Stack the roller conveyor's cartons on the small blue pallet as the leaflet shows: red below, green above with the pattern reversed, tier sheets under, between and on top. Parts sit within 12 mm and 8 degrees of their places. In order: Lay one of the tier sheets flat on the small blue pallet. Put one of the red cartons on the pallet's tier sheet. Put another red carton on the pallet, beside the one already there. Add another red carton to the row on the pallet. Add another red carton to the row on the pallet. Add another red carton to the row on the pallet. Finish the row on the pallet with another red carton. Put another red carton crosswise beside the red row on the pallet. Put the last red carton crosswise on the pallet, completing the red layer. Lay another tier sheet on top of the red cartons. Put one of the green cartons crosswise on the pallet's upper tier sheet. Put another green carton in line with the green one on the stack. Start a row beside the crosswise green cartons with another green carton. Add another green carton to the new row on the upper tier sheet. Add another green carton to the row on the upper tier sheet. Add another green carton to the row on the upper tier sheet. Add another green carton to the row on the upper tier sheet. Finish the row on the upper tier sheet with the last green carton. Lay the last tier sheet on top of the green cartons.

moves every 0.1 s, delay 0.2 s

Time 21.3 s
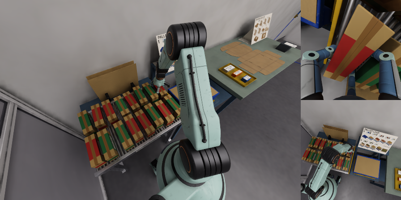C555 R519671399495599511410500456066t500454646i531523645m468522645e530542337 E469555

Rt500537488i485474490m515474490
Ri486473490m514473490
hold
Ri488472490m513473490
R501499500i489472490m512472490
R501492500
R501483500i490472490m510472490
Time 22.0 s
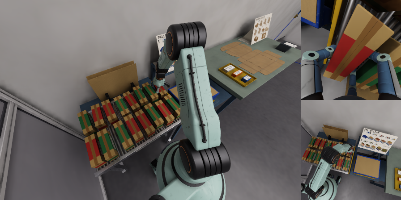C555 R519671399495599512410501456055t500454646i522521644m478521644e530542337 E469555

R500470501i491472491m508472491
R500462500
R502458499t500539487i492472491m506472491
R505458499
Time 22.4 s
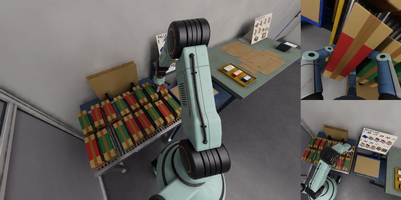C555 R519665399495599511410500456055t500452647i523519644m478519644e531538333 E469555

R516461498500499499500i494472491m505472492
R529466497500497499500
R545477496501496498500
R557489496501496497500
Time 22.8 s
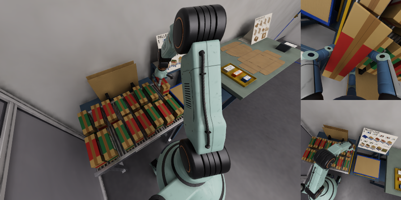C555 R522648398495599511411500455055t500451647i523518644m478518644e534529326 E469555

R563499497501497497500
R562504502502497496500
R561509509502498496500
R558513516502498495500
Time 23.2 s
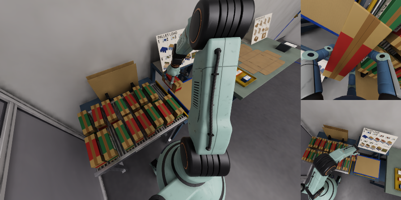C555 R545643397496599512413503451055t500451647i523518644m478518644e543526322 E469555

R556516522503499495500
R554518527503500495500
R552519528503500495500
R551519529503500494500
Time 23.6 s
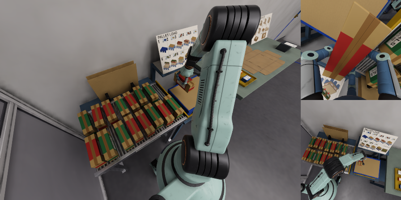C555 R571649403501599515415509448055t500451647i523518644m478518644e554532329 E469555

R551519529504501494500
R551519529504500495500
R552519529504500495500
R552519529504500495500
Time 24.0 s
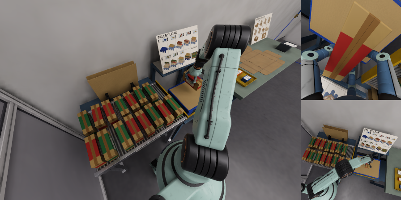C555 R593659416508598518416516449055t500451647i523518644m478518644e565546338 E469555

R550519528504500495500m504473492
R545517526503500495500
R534512520503501496500
R521506513503501497500
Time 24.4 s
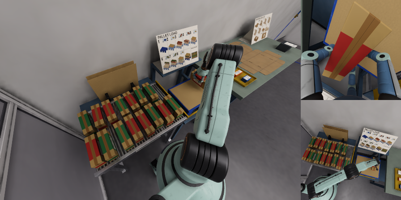C555 R616668428513597522417523449055t500451647i523518644m478518644e576565345 E469555

R509501507502500497500
R502498503
hold
hold
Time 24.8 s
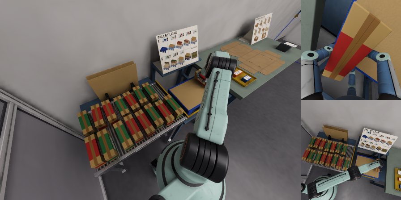C555 R627673434516596524418526450055t500451647i523518644m478518644e581578347 E469555

hold
hold
R502504501502500499500
R505510503
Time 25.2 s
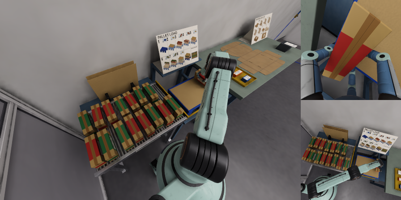C555 R627673434517596524418527450055t500451647i523518644m478518644e581578347 E469555

R505511502502501499500
R503507502
R500502500
hold
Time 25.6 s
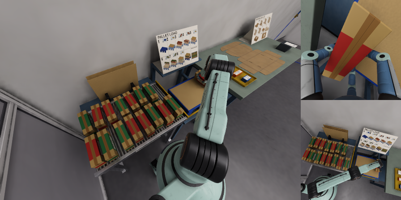C555 R628677435517595526418529451055t500451647i523518644m478518644e582581347 E469555

hold
R500498500
hold
R500500500500500500500t500532492i493481495m504480495
R500501500t500511499i497494499m502495499
Rt500499500i501500500m499500500
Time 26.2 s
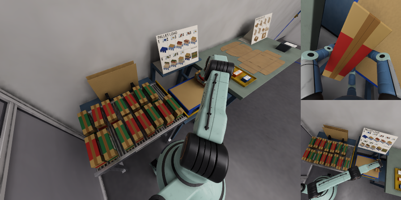C555 R629678436518595526418529451055t500451647i523518644m478518644e582582348 E469555

Rt500497500i503501500m497501500
R500500500t500496500i505502500m495502500
R500498499t500489499i523510501m477510501
R499496499t500489500i521509502m479508502
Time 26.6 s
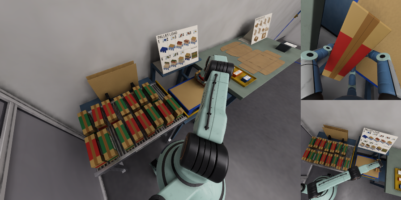C555 R629678436518595526418529451059t500447647i524519644m477519644e583583348 E469555

R498493499t500491499i516506501
R498490499
R500489500m497500500
R502491501t500503500
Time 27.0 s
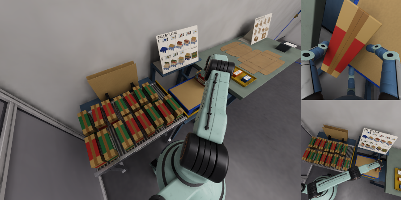C555 R628676435518595526418529451097t500434646i544527646m456527646e582581348 E469555

R505493503t500506501
R506493503t500507501i502500500m498501500
R498491497t500509501
R486488487499500501500t500507500
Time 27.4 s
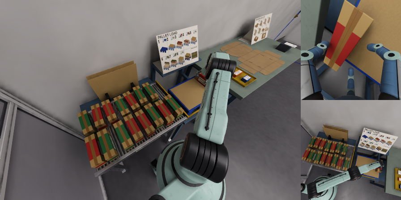C555 R629672436518595526418529451098t500435646i546527646m454527646e583579347 E469555

R470483475497500502500
R459479464496500502500
R454481458496501502500
R451486456495501503500
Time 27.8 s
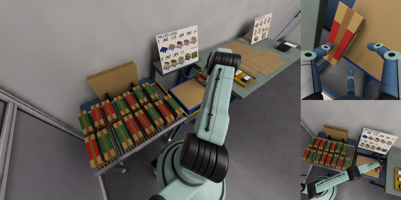C555 R623667430516595525417527451094t500444646i547527646m453527646e579568345 E469555

R450490456495501504500
R450492456494501504500
R449493455494501504500
R449493455494501504500
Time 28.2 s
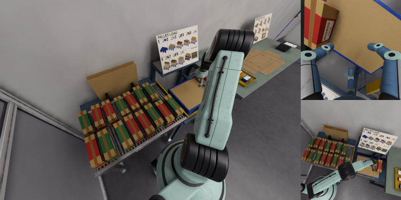C555 R605661414514597521416523451094t500445646i547527646m452528646e568545337 E469555

R449493455494501504500
R449494455494501504500
R450495456495501504500
R449496455495501504500
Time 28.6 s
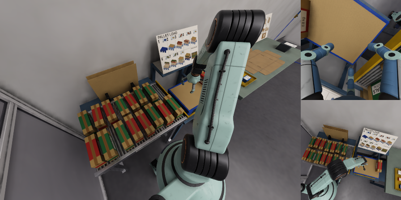C555 R581657392509599513414514451094t500445646i547527646m452528646e557531328 E469555

R449498455495501503500
R449500455496501503500
R449501456496500503500
R449502456496500503500
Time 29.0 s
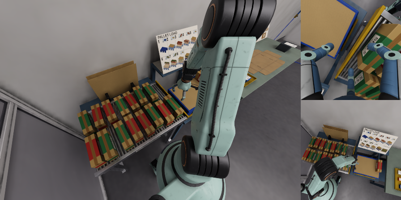C555 R558656373505600507413508451094t500445646i547527646m452528646e546522318 E469555

R449502455497500503500
R453502458497501502500
R463501468497501502500
R475501479498500502500
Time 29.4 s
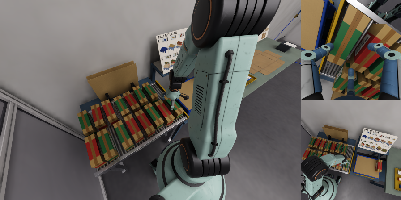C555 R536656353502600503413503451094t500445646i547527646m452528646e537517309 E469555

R487501490
hold
hold
R500500500
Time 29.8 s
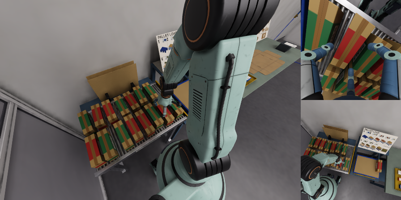C555 R525657343501600501412501452094t500445646i547527646m452528646e532516305 E469555

R500501500
R500509500499500500500
R500517500
R500523500
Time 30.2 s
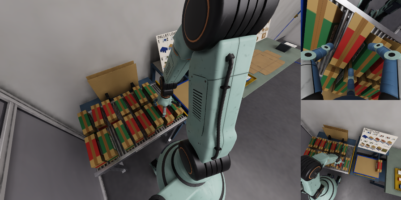C555 R525657343500600500412500452094t500445646i547527646m452528646e532516305 E469555

R500525500t500505500i494497500m506497500
R500524500t500511500i489494500m511494500
R500519500i489494500m511494500
R500511500500500500500t500505500i495498500m504497500
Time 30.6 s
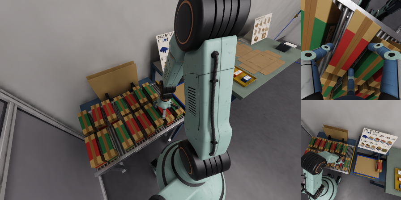C555 R525666343500600499412500452092t500446646i547527646m453527646e530521314 E469555

Rt500500501i500499500m500499500
Rt500512498i487490497m513491497
Rt500525494i473482491m528482491
Rt500534489i464477483m537477483
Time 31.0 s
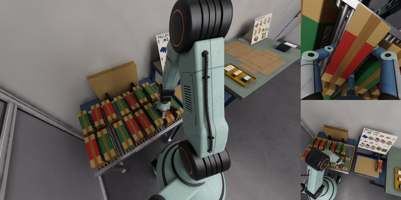C555 R525671343500600499412500452076t500452647i538523646m462524646e529525319 E469555

Rt500534489i471477485m528478486
Rt500539487i478475487m521475488
Rt500537488i486475490m513475490
Ri487474490m512474490
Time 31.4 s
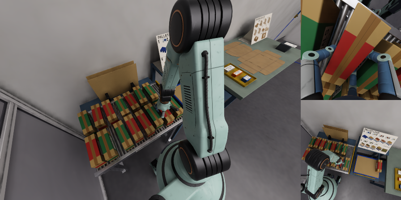C555 R525671343500600499412500452053t500454646i520521642m481521642e529525319 E469555

hold
R500498500i488473490m511473490
R500492500i489472490m510473491
R500483500
R500472500i478480486m522480486
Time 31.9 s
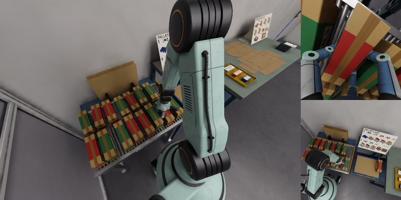C555 R525671342500600499412500452053t500453646i520520643m481520643e529525319 E469555

R500462500
R501460500
R503462502i483479487m517478487
R509463509i487478489m513478489
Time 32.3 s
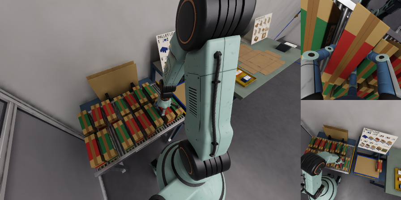C555 R525661342500600499412499452050t500453647i516520643m484520643e531518309 E469555

R517465516500499499500
R529475527i488477489m512477489
R539486537501499498500
R543494542502498497500
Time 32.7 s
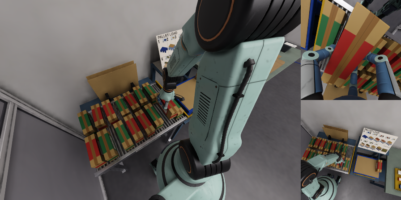C555 R529645346500600499413500451048t500453647i514520642m486520642e536511297 E469555

R544499542i488476489m511476489
R544501541502499498500
R544502542502499497500
R544504542502499496500
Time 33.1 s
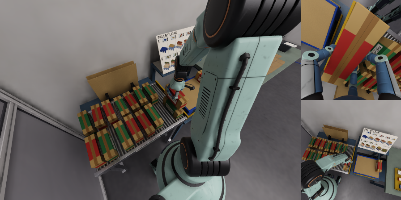C555 R546642363502600500414501450048t500453647i514520642m486520642e542514305 E469555

R544508542503499496500i490476490
R543513541504499496500m510475490
R542517540504500495500
R541521540504500494500
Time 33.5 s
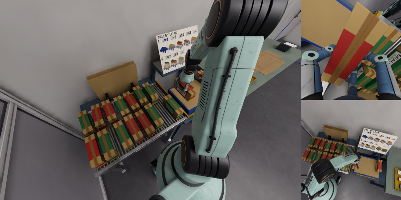C555 R566645381505600502415505448048t500452647i514519642m486520642e549522318 E469555

R540523540504500494500
R540523538504500494500i491475490m509475490
R541522538504500494500
R540522539504500495500
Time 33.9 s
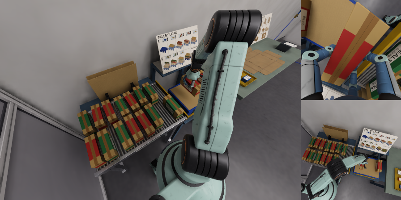C555 R584654398511599506415513448048t500452647i514519642m486519642e557535331 E469555

R539522538504500495500
R538522537504500494500i492475491m508474490
R534520534504500494500
R525514526504500496500
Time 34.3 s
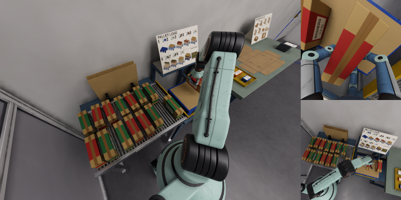C555 R602665415518598510416520449048t500452647i514519642m486519642e566552342 E469555

R516508516503500497500
R507502508i493474491m507474491
hold
hold
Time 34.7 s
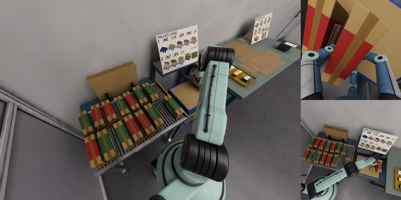C555 R613672425522597513417525450048t500452647i514519642m486519642e572567347 E469555

hold
R502504502501500498500i494474491m506474491
R504511505501501496500
R504513504
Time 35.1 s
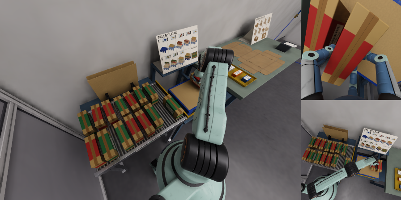C555 R614672426523596514418527450048t500452647i514519642m486519642e572568348 E469555

R502509503i495474491m505473491
R501504500500500499500
hold
Ri496474492m504473491
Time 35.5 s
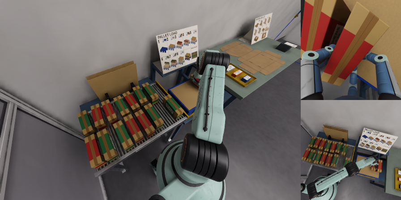C555 R616678428526596514418530451048t500452647i515519642m486519642e572573349 E469555

hold
R500501500t500530492i496481494m505481494
R500502500t500511499i498495499m502495499
Rt500499500i501501500m499501500
Rt500497500i503502500m497502500
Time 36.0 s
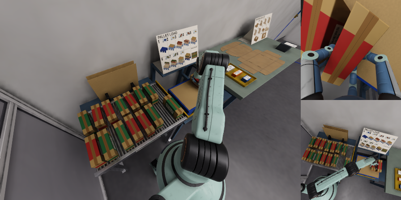C555 R616678428527595514418530451048t500451647i515518642m486518642e572574350 E469555

R500501500t500496500i505502501m495502501
R500499500t500487500i528512504m472512504
R499496499t500487499i527508504m473508504
R498492498500500501500t500489499i523505502m477505502
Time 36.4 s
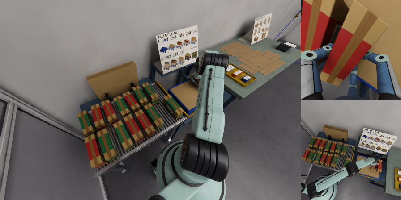C555 R616679428527595514418530451055t500446647i517520642m483520642e572574350 E469555

R498488499499500502500t500494499i511500500
R501487501498500502500i505500500m495500500
R504488503498500503500t500498500
R506490504498500504500
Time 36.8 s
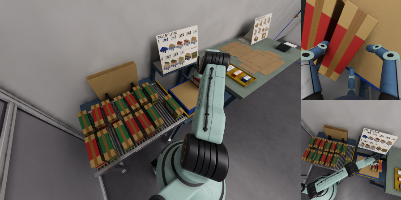C555 R615676428525596513418528451097t500434646i544527646m456527646e572572349 E469555

R506490503497500504500t500505500i501500500m499500500
R497490496498500503500t500509500
R486489487499500502500t500512500
R471483476t500510500
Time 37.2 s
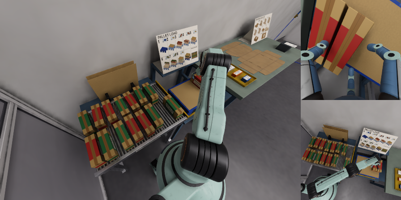C555 R617671429520597510416522450100t500433646i546527646m454527646e575574349 E469555

R459479467499500502500
R453480461498500503500
R451485458498500503500
R450490458498500503500
